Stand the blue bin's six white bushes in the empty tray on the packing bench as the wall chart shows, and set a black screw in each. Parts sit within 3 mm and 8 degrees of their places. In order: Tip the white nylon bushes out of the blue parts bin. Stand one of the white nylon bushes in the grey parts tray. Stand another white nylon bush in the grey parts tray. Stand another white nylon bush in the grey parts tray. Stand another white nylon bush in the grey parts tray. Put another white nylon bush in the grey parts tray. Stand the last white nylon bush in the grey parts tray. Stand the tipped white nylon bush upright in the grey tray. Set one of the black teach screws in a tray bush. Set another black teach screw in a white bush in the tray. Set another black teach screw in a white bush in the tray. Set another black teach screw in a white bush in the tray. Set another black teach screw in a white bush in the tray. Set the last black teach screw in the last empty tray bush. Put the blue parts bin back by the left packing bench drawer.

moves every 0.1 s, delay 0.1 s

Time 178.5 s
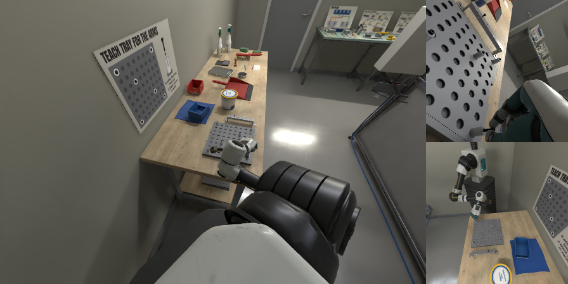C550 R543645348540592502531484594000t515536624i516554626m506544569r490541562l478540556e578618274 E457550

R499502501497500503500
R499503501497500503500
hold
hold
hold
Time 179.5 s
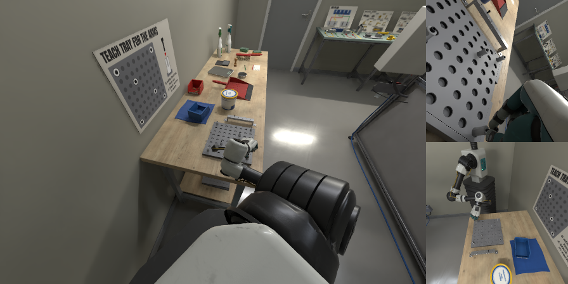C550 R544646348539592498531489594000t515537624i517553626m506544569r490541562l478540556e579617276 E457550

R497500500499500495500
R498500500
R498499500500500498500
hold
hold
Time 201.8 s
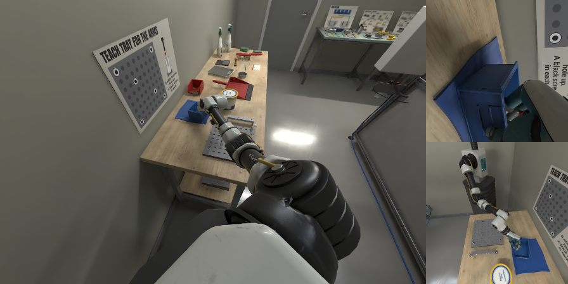C551 R488646435514576564402500520000t516541624i521554626m504551624r487549622l472549609e526605324 E457550

R496482471501496498500
R494485457501494497500
R492487448501494498500
R490491442501494498500
R490495440501494498500
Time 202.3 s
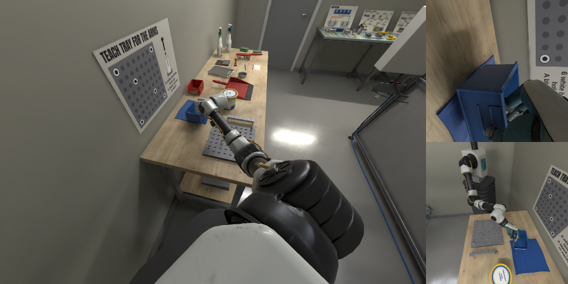C551 R485638418511574566401503513000t516541624i521554626m504551624r487549621l472549609e539615313 E457550

R489499440500494499500
R490503441500495500500
R490506446500496501500
R492507451500497501500
R492507458
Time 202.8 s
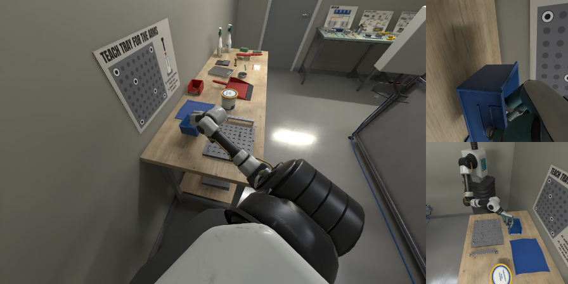C551 R481640391507573568400504505000t516541624i521554626m504551624r487549621l472549609e548624297 E457550

R494507464500498501500
R495507472t502533482i498476488
R496507480
R497505489
R498502495499500500500
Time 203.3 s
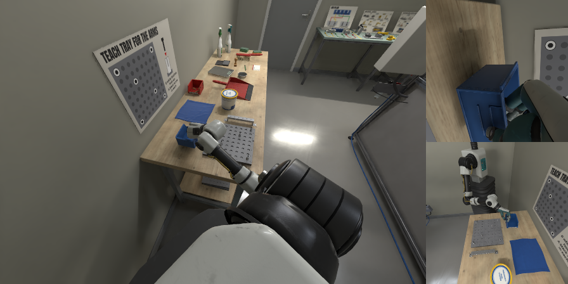C551 R478643378504573568400503503000t516541624i521554626m504551624r487549621l472549609e548629287 E457550

hold
hold
hold
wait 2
R499499500
hold
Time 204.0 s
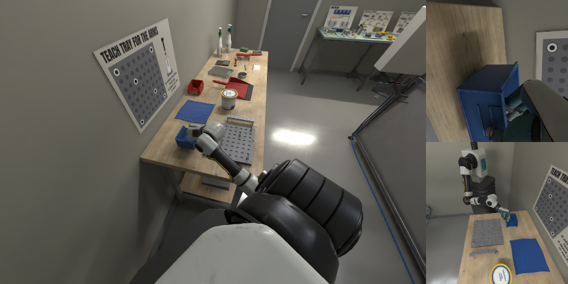C551 R478644377504574568400503503000t516541624i521554626m504551624r487549621l472549609e548629287 E457550

hold
hold
R500503498500498501500t502532483m501492496r501494497
R500507497500496502500
R501509498500496501500
R500506499
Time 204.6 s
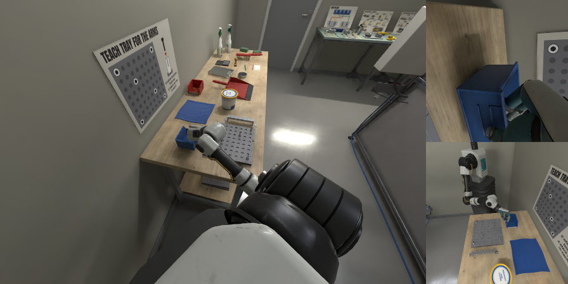C551 R478646377501574568400502500000t516541624i521554626m504551624r487548621l472549609e550628287 E457550

R499504499
hold
R499500499
hold
hold
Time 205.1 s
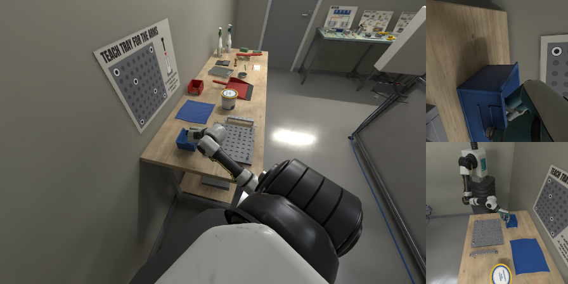C551 R478648377500574568400502499000t516541624i521554626m504551624r487548621l472549609e550628287 E457550

hold
Rt500525488i499481491m500494497r501496498
Rt500509497i500493498m500498499r501499499
Rt500499500i501501500m500501500r500501500l500501500
Rt500497500i501503500m500503500r500504500l500504500
Rt500495500i500506500m500505500r500504500l499505500
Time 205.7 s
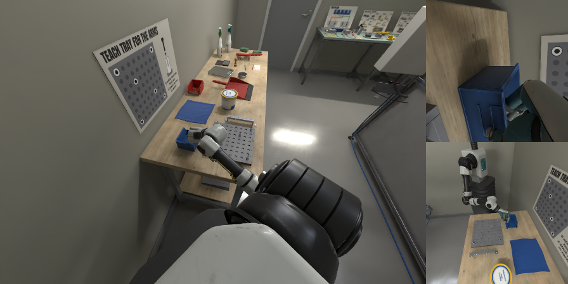C551 R478648377500574568400502499000t516540624i521555627m504552625r487549621l472549609e550628287 E457550

Rt499483500i500517499m500515500r499520500l499519501
Rt499480500i500518499m500518501r499523500l500522501
Rt499486500i500513499r500519500
Ri500505499m500508500r501509500l501509499
Rm500503500l501504499
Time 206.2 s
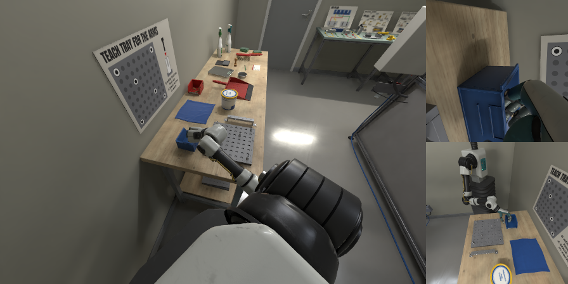C551 R478648377500574568400502499037t515520624i521574625m504571625r486573621l472573610e550628287 E457550

Ri500499500
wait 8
R499498499
R499496499
R499492499
R500488499
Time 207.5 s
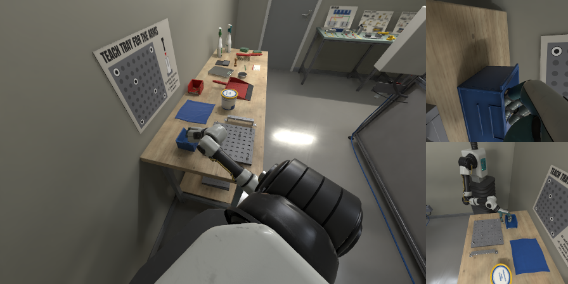C551 R478648377500574568400502499039t515520624i521573625m504573625r487574621l472576609e550628287 E457550

R500482499
R499478499
R499473500
R500471499501500499500
R503470498502498495500
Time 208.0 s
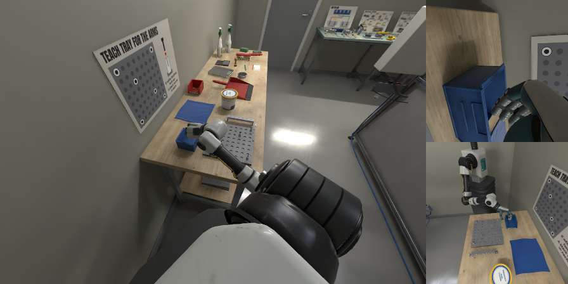C551 R478640377500574568400502499039t515520624i521573625m504573625r487574621l472576609e551627290 E457550

R508470497504497491500
R514470496506496486500
R519471495507495484500
R520474494507495484500
R520476495507495484500
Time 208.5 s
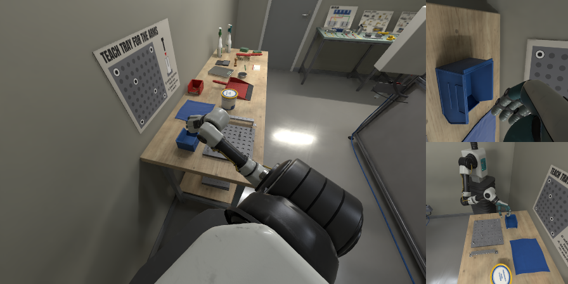C551 R485624376509567574402521493039t515520624i521573625m504573625r487574621l472576609e555622298 E457550

R517480495506496486500
R513483496505497489500
R507489497503498493500
hold
hold
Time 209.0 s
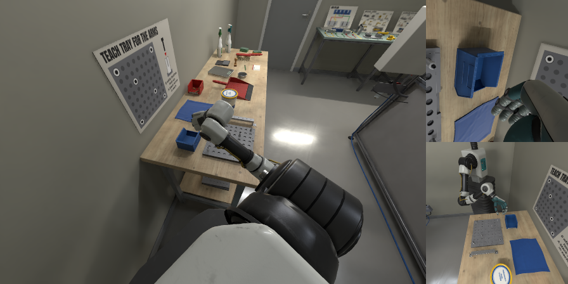C551 R492617374516558580408539490039t515520624i521573625m504573625r487574621l472576609e557620300 E457550

R499499499
hold
R499499499
hold
hold
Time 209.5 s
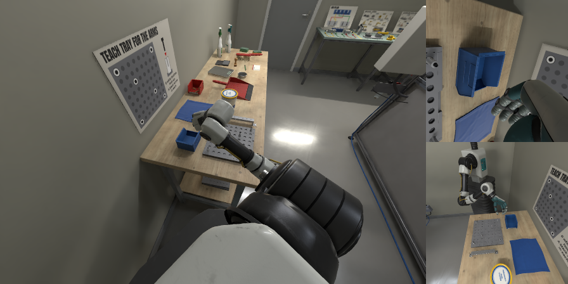C551 R492617374516558580408539490039t515520624i521573625m504573625r487574621l472576609e558619300 E457550

hold
hold
hold
hold
hold
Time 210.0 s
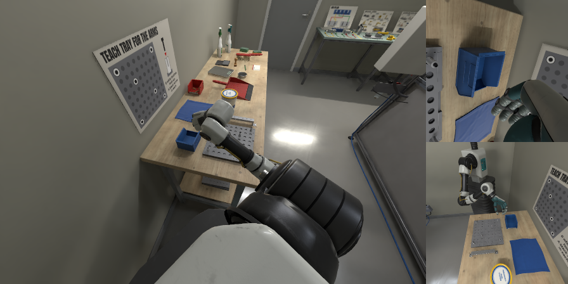C551 R492617374516558580408539490039t515520624i521573625m504573625r487574621l472576609e558619300 E457550

hold
hold
hold
hold
hold
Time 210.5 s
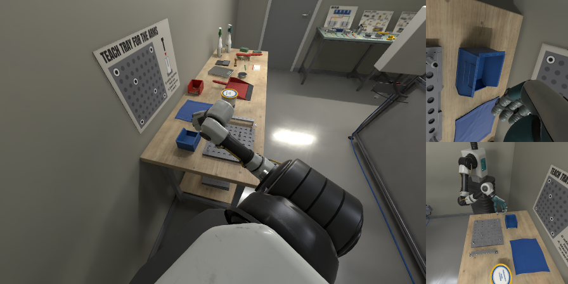C551 R492617374516558580408539490039t515520624i521573625m504573625r487574621l472576609e558619300 E457550

done
